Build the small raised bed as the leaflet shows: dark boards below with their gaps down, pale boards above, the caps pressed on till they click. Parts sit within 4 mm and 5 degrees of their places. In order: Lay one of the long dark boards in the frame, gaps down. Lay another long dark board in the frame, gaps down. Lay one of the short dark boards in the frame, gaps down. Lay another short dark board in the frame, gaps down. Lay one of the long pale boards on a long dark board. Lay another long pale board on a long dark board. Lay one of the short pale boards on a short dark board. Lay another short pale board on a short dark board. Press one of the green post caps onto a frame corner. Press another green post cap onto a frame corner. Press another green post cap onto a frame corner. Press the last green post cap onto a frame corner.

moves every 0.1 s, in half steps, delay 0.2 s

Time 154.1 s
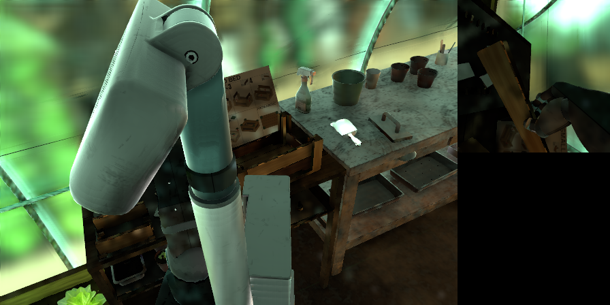C538 R437660503542584535421515560007t515537624i524559626m506559625e456569393

R610488522504528507500
R611492528503526505500
R608496534504524502500
R605504541503520501500
R600510549501516497500
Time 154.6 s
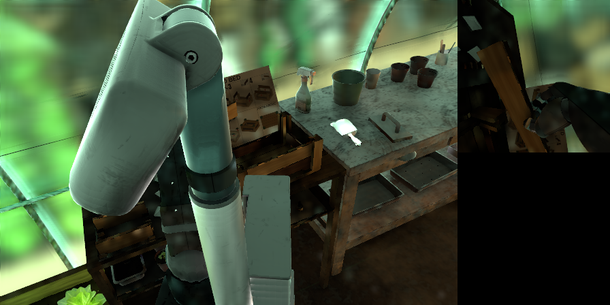C538 R465657508545586526439508579007t515537624i524559626m506559625e463569395

R597516555498514497500
R592520558498512497500
R590526558500510496500
R583530555500508496500
R559534539
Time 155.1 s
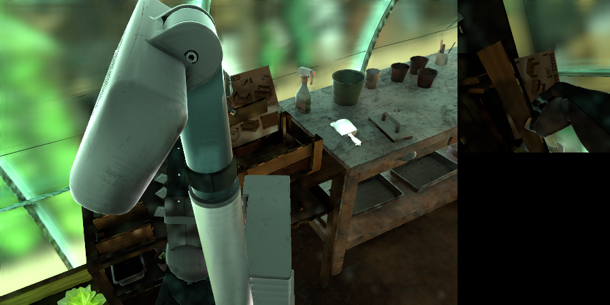C538 R492661523549585518452509587007t515537624i524559626m506559625e471578409

R533536522501502497500
R512522509
hold
hold
R499500498
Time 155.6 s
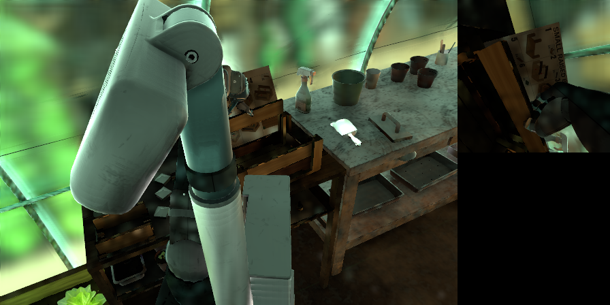C538 R501668529551584517454510588007t515537624i524559626m506559625e474585416

hold
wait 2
R497506499501502502500i498490496m500492496
R496514500503502501500
R496518500
R497518499
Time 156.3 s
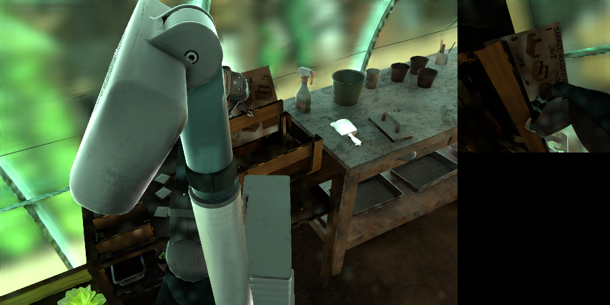C538 R500670529551584517455509589007t515537624i524559625m506559625e474585416

R499520498500500500500
R499518498
R500510500
R499504498
hold
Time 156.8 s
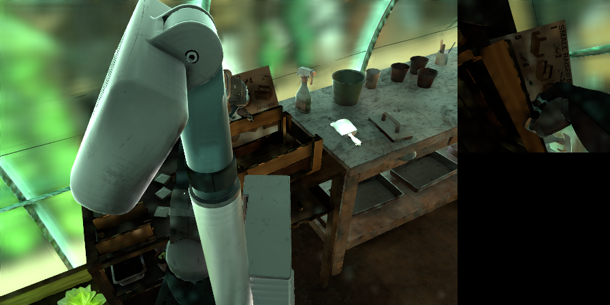C538 R500674529551584518455509589007t515537624i524559625m506558625e474586418

hold
hold
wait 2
R497488499
R497478499
R499472498
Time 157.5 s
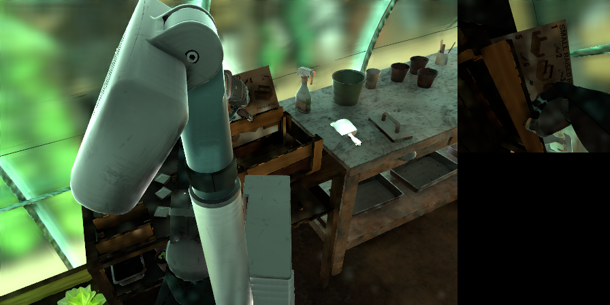C538 R500673529551584517455509589007t515537624i524559625m506558625e474586417

R502472499
R500472500
R500476500
R500484500
hold
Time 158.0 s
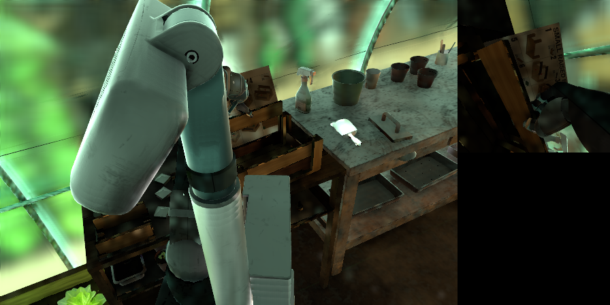C538 R500667529551584518455509589007t515537624i524559625m506558625e474584415

hold
hold
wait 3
R501508497503502501500
R501514497506502501500t503516494
R502518499507502500500
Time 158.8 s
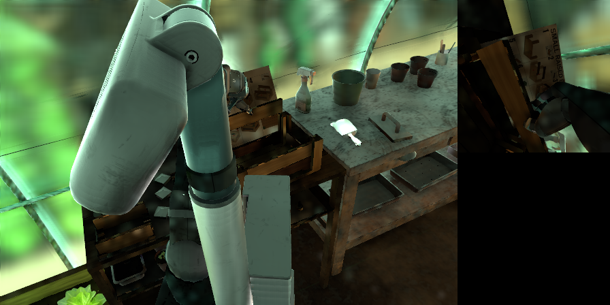C538 R500666529551584518455509589007t515537624i524559625m506558625e474584415

R502520499
R502520499
R500518500
R499516498
R499514498
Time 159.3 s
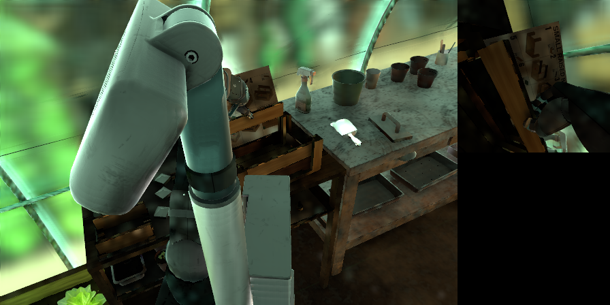C538 R501671529551584520456505590007t516537624i524559625m506558624e474585416

R500508500
hold
hold
hold
hold
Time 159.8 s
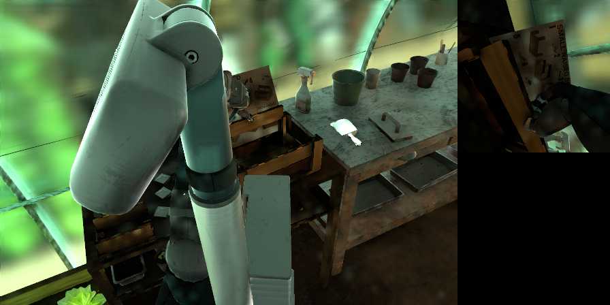C538 R501674529551584520456505590007t516537624i524559625m506558624e474585417

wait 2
R500516500
R500532500
R498550501
R497558499
R499554498
R500542500
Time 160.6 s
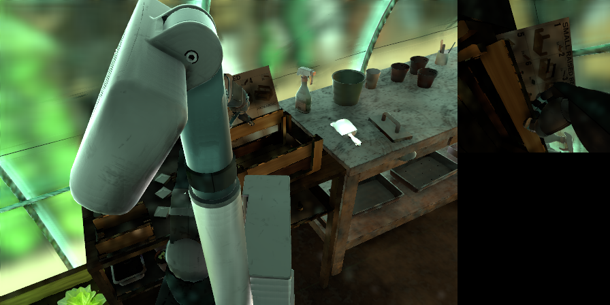C538 R500683529551584520456505590007t516537624i524559625m506558624e475589420

R500524500
hold
hold
hold
Rt502512496i498493498m500494498
